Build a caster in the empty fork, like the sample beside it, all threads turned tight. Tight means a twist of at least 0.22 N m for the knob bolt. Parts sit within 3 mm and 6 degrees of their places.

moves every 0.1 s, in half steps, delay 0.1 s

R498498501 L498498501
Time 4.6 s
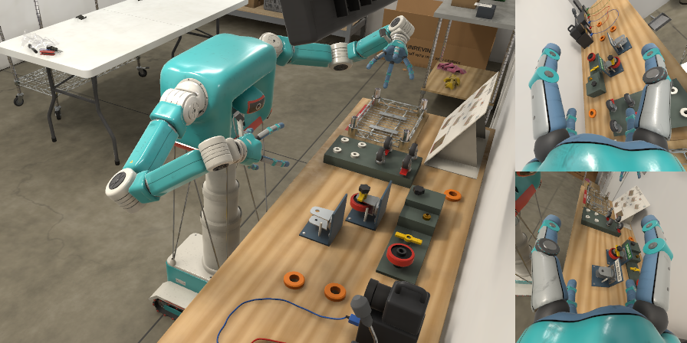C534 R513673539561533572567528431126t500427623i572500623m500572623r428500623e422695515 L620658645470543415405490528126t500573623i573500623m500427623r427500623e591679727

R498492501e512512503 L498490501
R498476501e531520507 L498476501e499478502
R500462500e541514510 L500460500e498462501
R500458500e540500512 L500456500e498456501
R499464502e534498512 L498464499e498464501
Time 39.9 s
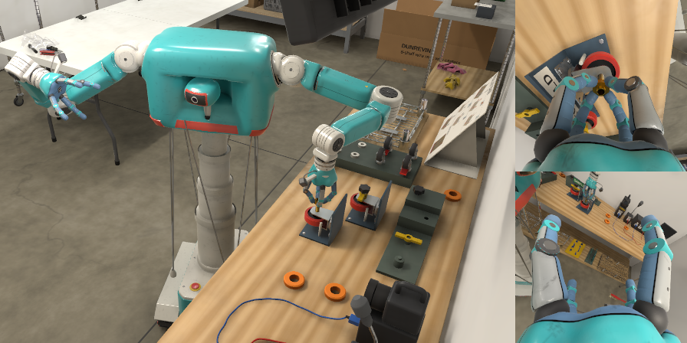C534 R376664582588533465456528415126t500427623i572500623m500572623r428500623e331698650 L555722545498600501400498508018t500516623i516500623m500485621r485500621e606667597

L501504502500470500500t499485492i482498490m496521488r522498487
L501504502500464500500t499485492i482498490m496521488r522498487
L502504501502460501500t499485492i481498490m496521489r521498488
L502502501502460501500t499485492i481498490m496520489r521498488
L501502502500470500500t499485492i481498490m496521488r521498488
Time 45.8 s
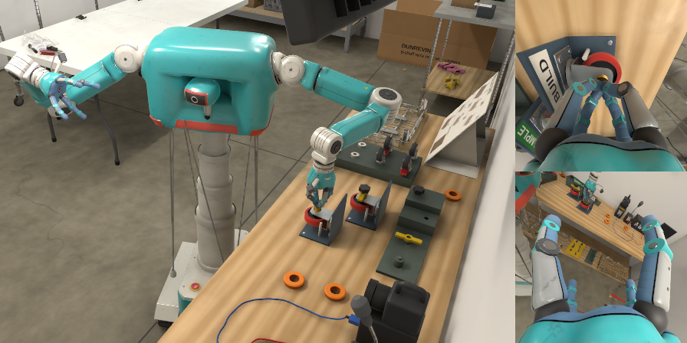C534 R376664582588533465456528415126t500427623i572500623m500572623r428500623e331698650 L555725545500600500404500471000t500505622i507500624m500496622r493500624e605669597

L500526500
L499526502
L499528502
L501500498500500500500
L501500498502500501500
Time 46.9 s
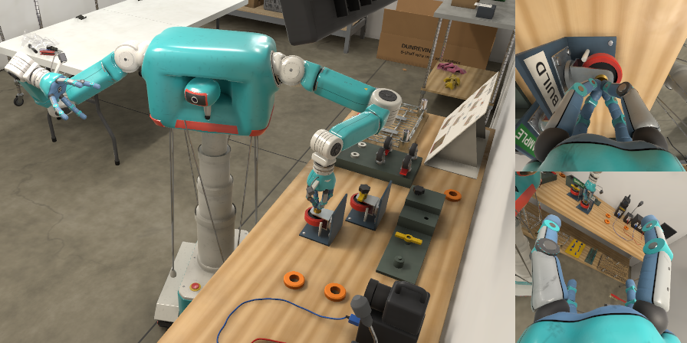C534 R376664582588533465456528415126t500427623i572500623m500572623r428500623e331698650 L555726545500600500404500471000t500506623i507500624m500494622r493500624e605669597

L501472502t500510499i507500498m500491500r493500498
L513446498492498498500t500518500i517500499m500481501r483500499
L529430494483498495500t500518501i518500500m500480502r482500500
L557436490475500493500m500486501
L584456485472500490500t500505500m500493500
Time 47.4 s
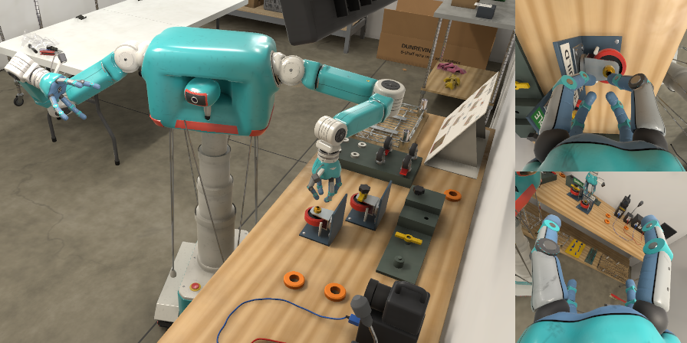C534 R376664582588533465456528415126t500427623i572500623m500572623r428500623e331698650 L562714544503599489404500470035t500525623i523500623m500476623r476500623e609658603

L601476482471500485500i503500500
L606490479472500483500
L604498478476498483500
L605498476484498483500
L607498475500498492500
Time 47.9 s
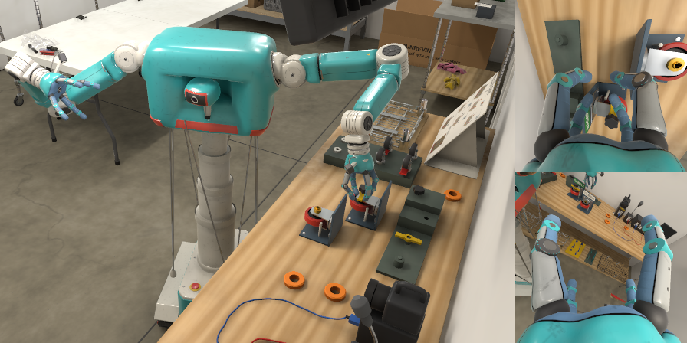C534 R376664582588533465456528415126t500427623i572500623m500572623r428500623e331698650 L587711538517593469405507469039t500526623i526500624m500474623r474500623e611640615

L610500474516498503500
L608508473524500509500
L603518474525500514500
L590540476527500516500
L575564480527500516500
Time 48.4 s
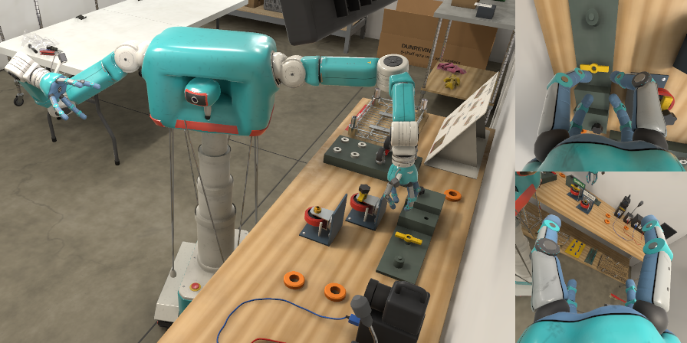C534 R376664582588533465456528415126t500427623i572500623m500572623r428500623e331698650 L617715531509599487405505470040t500526623i526500624m500474623r473500623e611653609

L547576489523500515500
L522570496516500511500
L508548500508500507500
L504528501
L502512501
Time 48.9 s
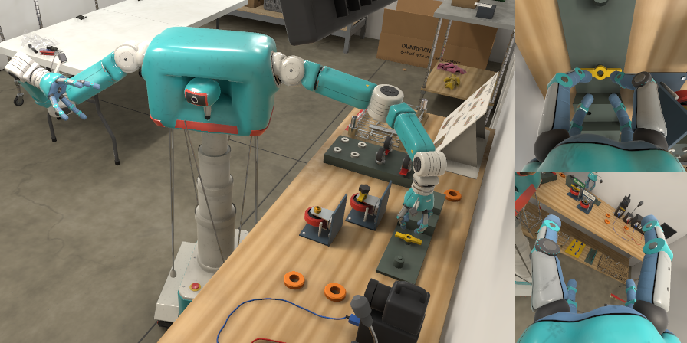C534 R376664582588533465456528415126t500427623i572500623m500572623r428500623e331698650 L624730530499600500405499470040t500526623i526500624m500474623r473500623e607667599

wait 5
L499498502
hold
hold
L500510500
L500522500
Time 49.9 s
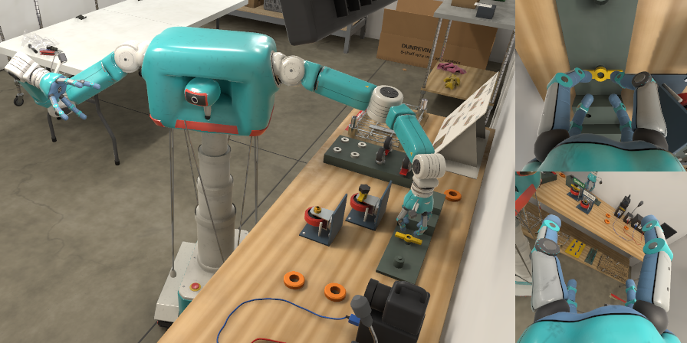C534 R376664582588533465456528415126t500427623i572500623m500572623r428500623e331698650 L624732529500600500405500470040t500526623i526500624m500474623r473500623e606668599

L500530500
L500534500
L499532502
L499526502501502498500
L499516502
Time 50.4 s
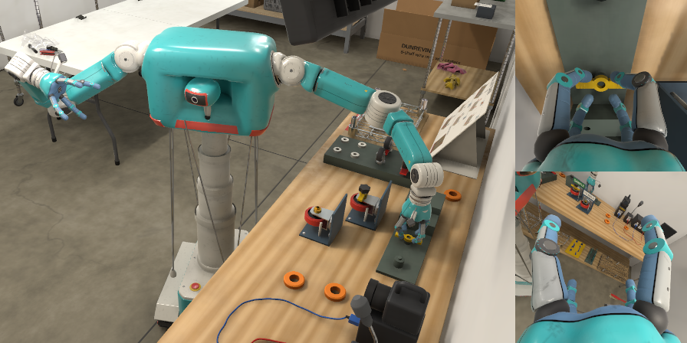C534 R377664582588533465456528415126t500427623i572500623m500572623r428500623e331698650 L624741529500600500405500470040t500526623i526500624m500474623r473500623e605673598

L500508500500500500500
hold
hold
L500498500
hold
hold
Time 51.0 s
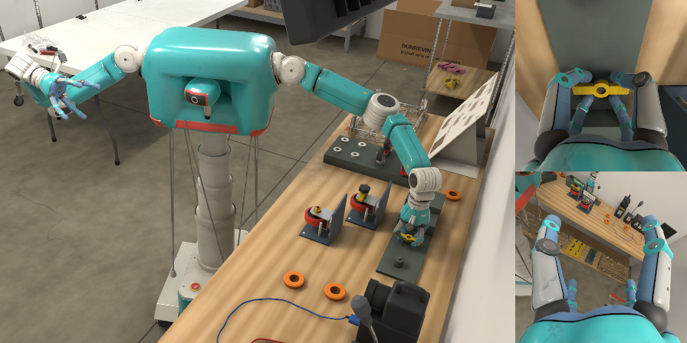C534 R376664582588533465456528415126t500427623i572500623m500572623r428500623e331698650 L624743529500600500404500470040t500526623i526500624m500474623r473500623e604673597

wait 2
Lt500491500i491500500m500508500r509500500
Lt500488500i488500500m500512500r512500500
Lt500494499i495500499m500505499r505500499
Lt500495498i491500497m500508497r508500497
Lt500491495i485500492m500514493r515500492
Lt500487493i480500489m500519490r520500489
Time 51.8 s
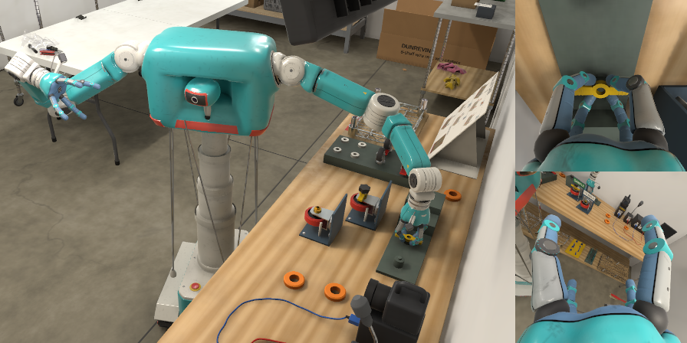C534 R376664582588533465456528415126t500427623i572500623m500572623r428500623e331698650 L624743529500600500404500470025t500519623i519500623m500480623r480500623e604673597

Li481500490m500518491r519500491
Lr518500491
hold
hold
L499480502500502500500
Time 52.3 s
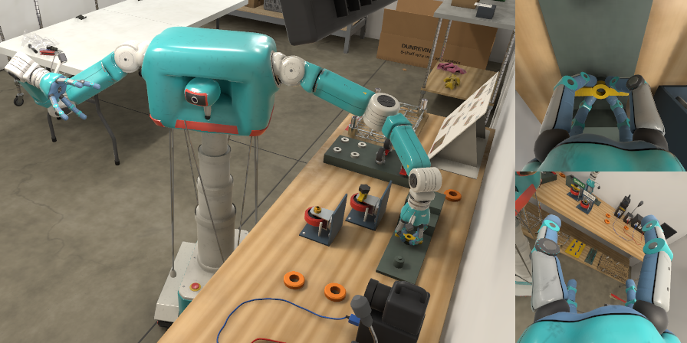C534 R377664582588533465456528415126t500427623i572500623m500572623r428500623e331698650 L624743529500600500404500470022t500517622i518500623m500482622r482500622e604673597

L499460502497506497500
L495434503492518493500
L488412505487532488500
L474400509482542482500
L458402515483546480500
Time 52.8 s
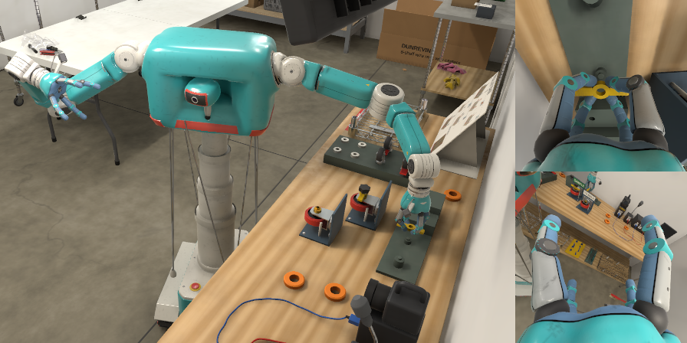C534 R377664582588533465456528415126t500427623i572500623m500572623r428500623e331698650 L623730529505600495402504483022t500517622i518500623m500482622r482500622e609664603

L438412519483546480500
L423424521483546480500
L410442524485546479500
L400456527487548480500
L396470528494548486500
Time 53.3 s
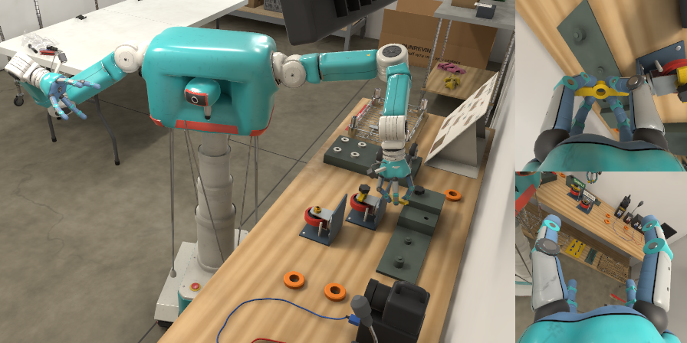C534 R376664582588533465456528415126t500427623i572500623m500572623r428500623e331698650 L603708534519594472408527527022t500517622i518500623m500482622r482500622e609633617

L394480527502546492500
L395488526515546500500
L395494524524546503500
L396504522528548504500
L398518522529548506500
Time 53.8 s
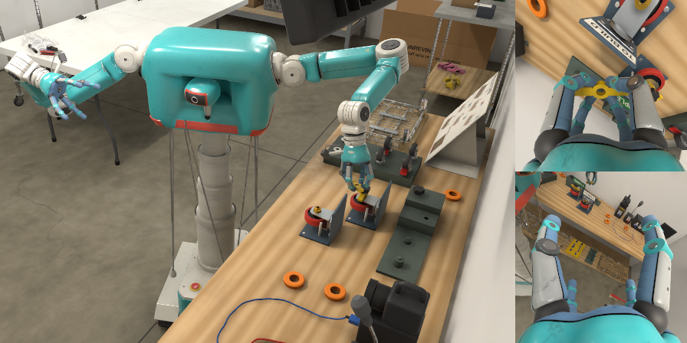C534 R376664582588533465456528415126t500427623i572500623m500572623r428500623e331698650 L577704541512595472426527562022t500517622i517500623m500482622r482500622e610639614

L411542520528548504500
L428564517526546503500
L455572510522538504500
L479566506518530503500
L493546502510518501500
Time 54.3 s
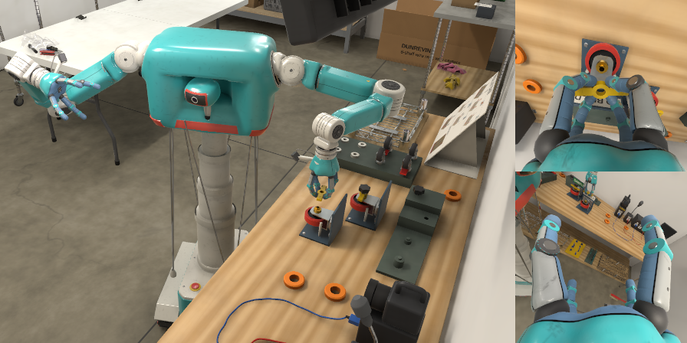C534 R376664582588533465456528415126t500427623i572500623m500572623r428500623e331698650 L556719546501600496461504592022t500517622i518500623m500482622r482500622e606666599

L498526501504508501500
hold
hold
hold
hold
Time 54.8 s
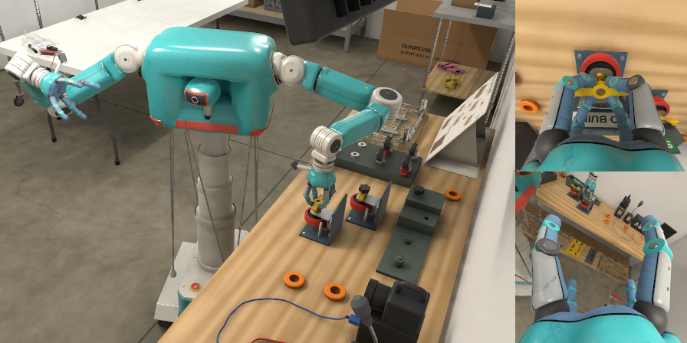C534 R376664582588533465456528415126t500427623i572500623m500572623r428500623e331698650 L555724546500600499466501594022t500517622i518500623m500482622r482500622e606669598

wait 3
L500500500
hold
L500502500
L500506500502502499500
L500510500i482501490r517501491
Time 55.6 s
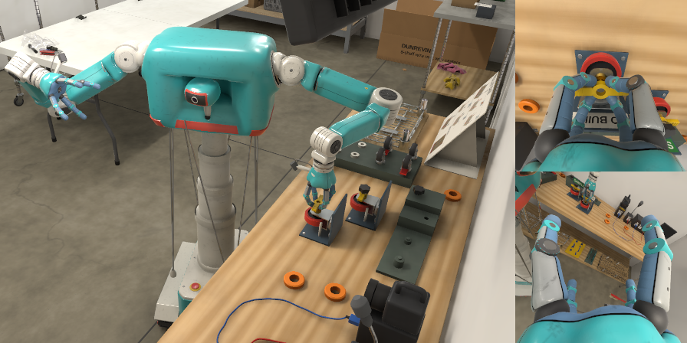C534 R376664582588533465456528415126t500427623i572500623m500572623r428500623e331698650 L555725546500600499466501594022t500517622i518500623m500482622r482500622e606669598

L501510498i482501490r517501491
L500508500i482501491r517501491
L500508500i482501491r517501491
L500508500i482501491r517501491
L500506500i482501491r517501491
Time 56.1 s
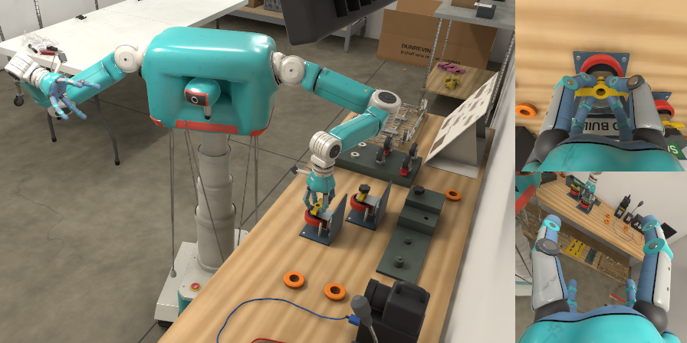C534 R376664582588533465456528415126t500427623i572500623m500572623r428500623e331698650 L555728545501600500467500594022t500517622i517500622m500482622r482500622e605671597

L500504500i482501491r517501491
L499504502i482501491r517501491
Li482501491r517501491
L500498500i482501491r517501491
Li482501491r517502491
Li482502491r517502491
Li482502491r517502491
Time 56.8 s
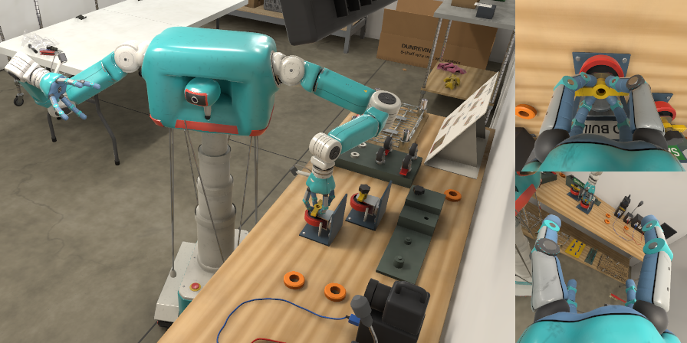C534 R376664582588533465456528415126t500427623i572500623m500572623r428500623e331698650 L555729545501600500467500594022t500517622i517500622m500482622r482500622e605671597

Li482502491r517502491
Li482502491r517502491
Lt500493497i490501496m500510496r510501496
L500496500t500499500i499500500m500501500r501500500
Lt500501500i501500500m500499500r499500500
Lt500502500i502500500m500498500r498500500
Lt500503499i503500499m500497499r497500499
Lt500507500i508500500m500493500r493500500
L499494502t500512500i512500500m500488500r488500500
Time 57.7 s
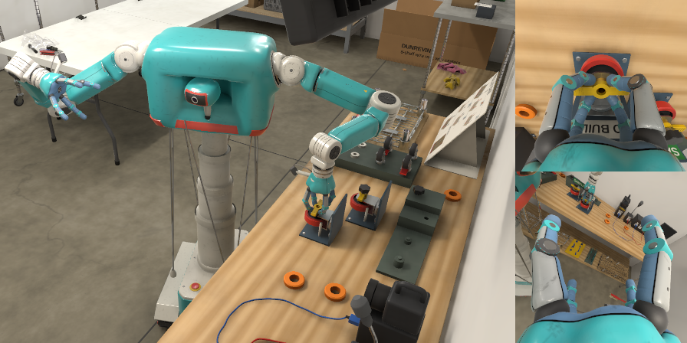C534 R376664582588533465456528415126t500427623i572500623m500572623r428500623e331698650 L555729545501600500467500594028t500521622i521500623m500479622r479500622e605671597

L499492502t500509501m500491501r490500501
L502486501i506500500
L502478501t500502500
L507464504496494499500t500501500m500499500r499500500
L521444508488484499500m500499500
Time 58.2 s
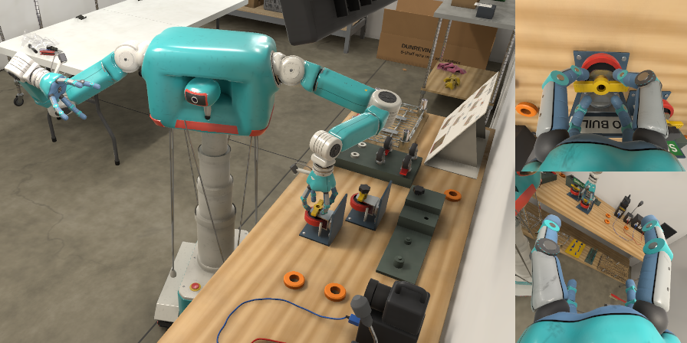C534 R377664582588533465456528415126t500427623i572500623m500572623r428500623e331698650 L555727545501600500467500594048t500531623i531500623m500469623r469500623e605670597

L542434514482478497500
L564442523479474494500
L576458526479472494500
L578470527481474494500
L574478526481476492500
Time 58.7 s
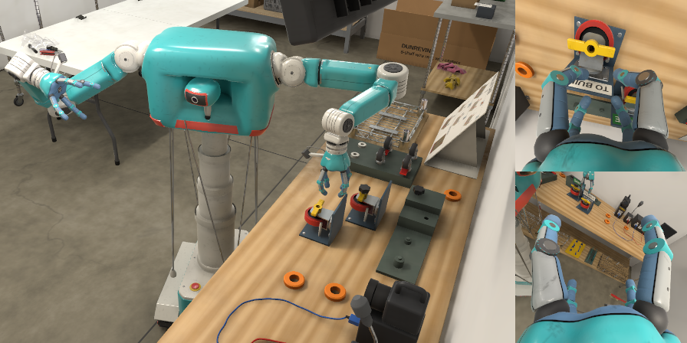C534 R377664582588533465456528415126t500427623i572500623m500572623r428500623e331698650 L570712550507598483447518583050t500531623i532500623m500469623r468500623e611640615

L576484526482474491500e446342536
L584484527481472488500e444380534
L592486527482472491500
L595490530488472492500
L594492527499470502500
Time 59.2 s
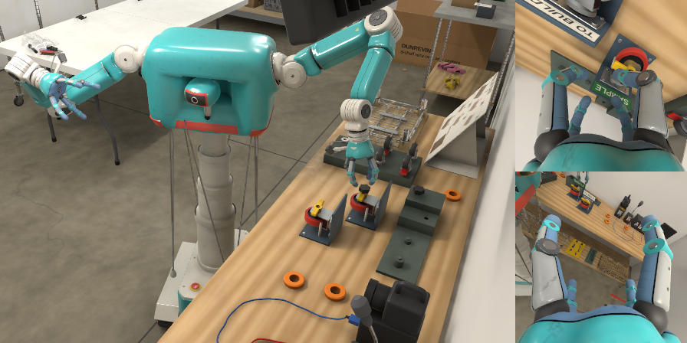C534 R377664582588533465456528415126t500427623i572500623m500572623r428500623e331698650 L590709556520594472433534566050t500531623i532500623m500469623r468500623e599612622

L594494527510470509500
L595496525514472515500
L594498527516472517500
L592498527513472518500
L592500527513472518500
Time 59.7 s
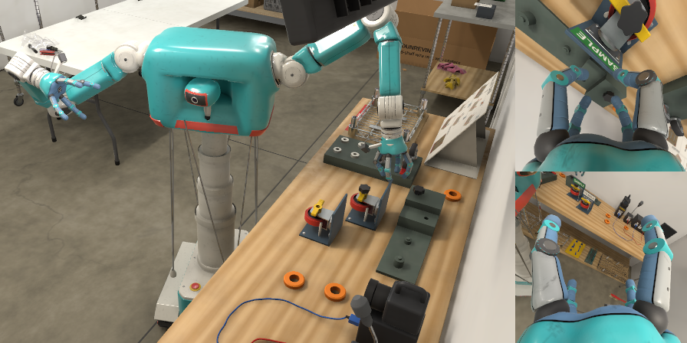C534 R376664582588533465456528415126t500427623i572500623m500572623r428500623e331698650 L615708563518597484415524548050t500531623i532500623m500469623r468500623e598609626

L590506526513472518500
L584516525513472518500
L561534518510478515500
L535548510509484511500
L515540504505490506500
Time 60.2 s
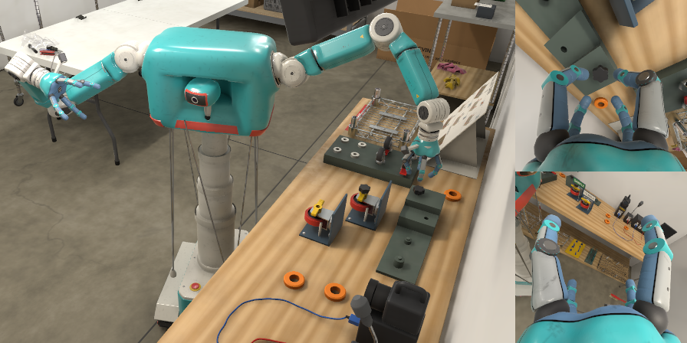C534 R377664582588533465456528415126t500427623i572500623m500572623r428500623e331698650 L638714570502600498403502525050t500531623i532500623m500469623r468500623e607623623

L504522501
L499508502500498500500
hold
hold
hold
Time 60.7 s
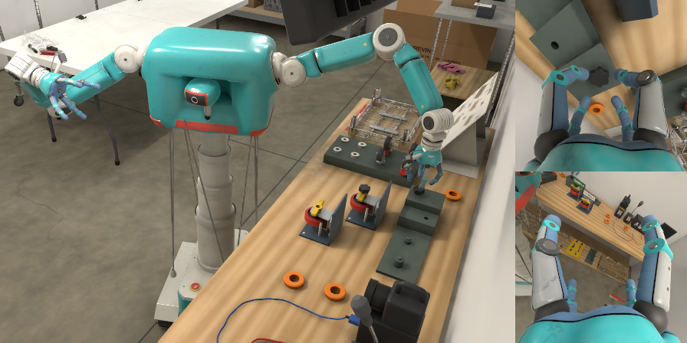C534 R376664582588533465456528415126t500427623i572500623m500572623r428500623e331698650 L639719570500600500402500522050t500531623i532500623m500469623r468500623e608626622

L500496500
hold
hold
L501510498
L501524498
L502534499
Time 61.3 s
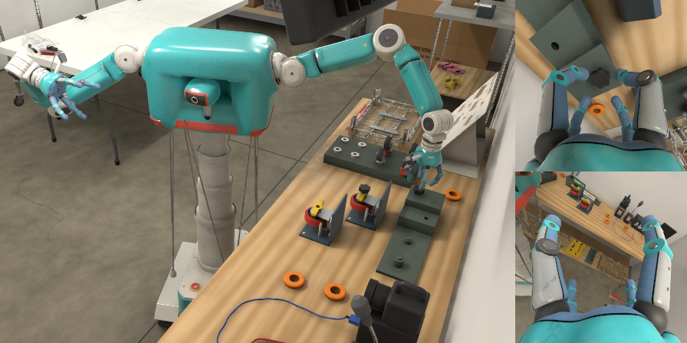C534 R376664582588533465456528415126t500427623i572500623m500572623r428500623e331698650 L639720570500600500402500522050t500531623i532500623m500469623r468500623e608626622

L502532501
L499522502
L499512502
L500504500500502500500
L500500500
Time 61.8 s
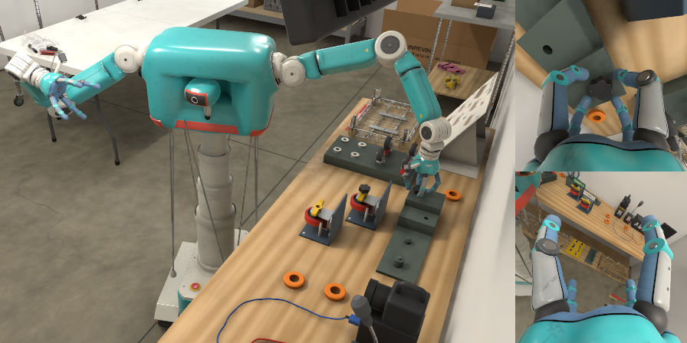C534 R376664582588533465456528415126t500427623i572500623m500572623r428500623e331698650 L639727570500600500402500522050t500531623i532500623m500469623r468500623e609631620

hold
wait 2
Lt500492500i492500500m500508500r509500500
Lt500488500i488500500m500512500r512500500
Lt500488500i488500500m500512500r512500500
Lt500494500i493500500m500506500r506500500
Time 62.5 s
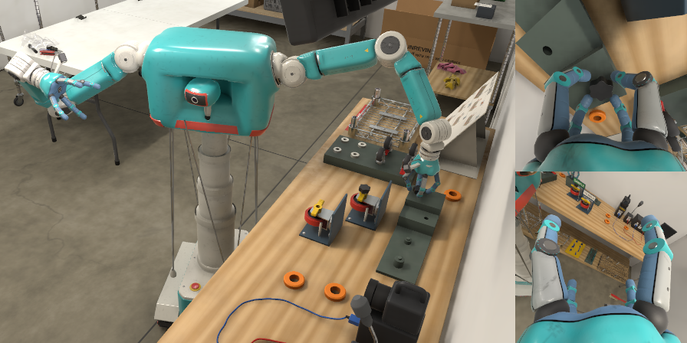C534 R377664582588533465456528415126t500427623i572500623m500572623r428500623e331698650 L639727570500600500403500523038t500525623i526500623m500474623r474500623e609631620

Lt500495497i492500496m500509496r509500496
Lt500488493i483500491m500518490r518500490
Lt500482490i476500486m500526485r526500485
Lt500483491m500524486
Lm500524487r524500487
Lt500484492
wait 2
L502482501
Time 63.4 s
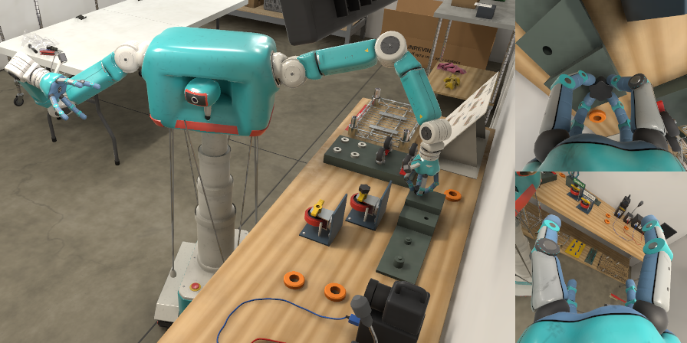C534 R377664582588533465456528415126t500427623i572500623m500572623r428500623e331698650 L639727570500600500403500523027t500520622i520500622m500479622r480500622e609631620

L502464501
L500446500
L499436502
L499428502499496498500
L494426498495492494500
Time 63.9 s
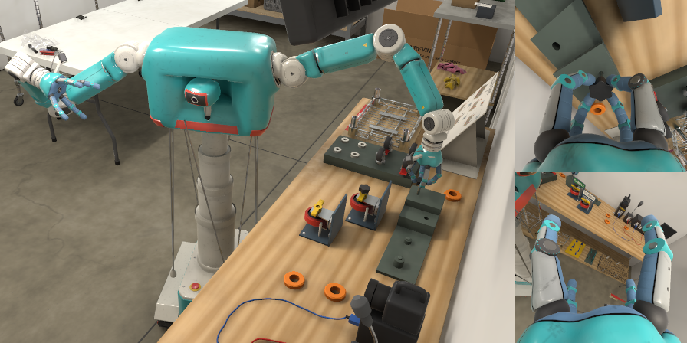C534 R377664582588533465456528415126t500427623i572500623m500572623r428500623e331698650 L639715570500600500402500522027t500520622i520500622m500479622r480500622e606623623

L475426493493484490500
L453428488487476486500
L432440484484472485500
L419454478483472487500e447432510
L413468477481472488500e446440499
